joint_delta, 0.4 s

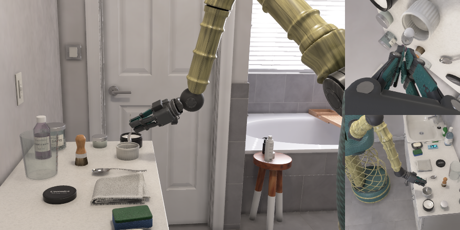R joints 150 34 -39 122 143 -48 158, 619 -688 134, 85 -25 -46, 5 91 -41, 6. Torso joints 662. Camera 642 667 498, -11 -97 -23, -99 11 2

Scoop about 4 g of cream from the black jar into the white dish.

R550612522524592399569494 T499
